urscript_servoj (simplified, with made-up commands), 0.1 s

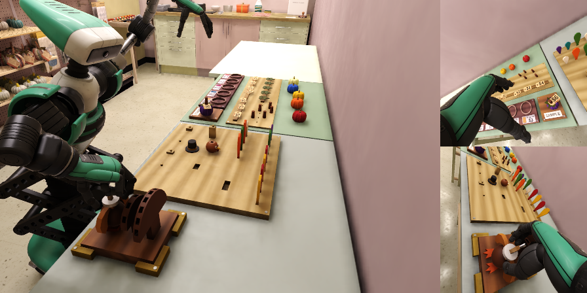R joints 143 114 -86 106 114 -95 -35, 374 -493 90, 1 5 -100, 81 58 4, 43, tips 15 18 124, 24 76 126, 6 76 125, -10 41 62, -21 39 56. L joints 155 47 -82 91 95 -103 45, 519 196 312, 0 0 -100, -100 0 0, 96, tips 15 12 123, 21 -106 124, 4 -106 125, -13 -107 122, -28 -104 102. Torso joints 86. Base. Camera 600 -956 502, 2 86 -52, 100 -1 2
right: servoj([2.4908, 1.9811, -1.5073, 1.8418, 1.9897, -1.6653, -0.6051])
right: rq_move(140)
right: set_thumb([0.015, 0.018, 0.124])
right: set_index([0.024, 0.076, 0.126])
right: set_middle([0.006, 0.076, 0.125])
right: set_ring([-0.010, 0.041, 0.062])
right: set_little([-0.021, 0.039, 0.056])
left: servoj([2.7115, 0.8232, -1.4309, 1.5903, 1.6662, -1.8040, 0.7855])
left: rq_move(0)
left: set_thumb([0.015, 0.012, 0.123])
left: set_index([0.021, -0.106, 0.124])
left: set_middle([0.004, -0.106, 0.125])
left: set_ring([-0.013, -0.107, 0.122])
left: set_little([-0.028, -0.104, 0.102])
set_torso([0.086])
set_base([0.000, 0.000, 0.0000])

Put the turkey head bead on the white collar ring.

right: rq_move(139)
right: set_thumb([0.015, 0.017, 0.124])
right: set_middle([0.006, 0.077, 0.125])
right: set_ring([-0.010, 0.040, 0.066])
right: set_little([-0.021, 0.039, 0.059])
set_base([0.000, 0.000, 0.0003])
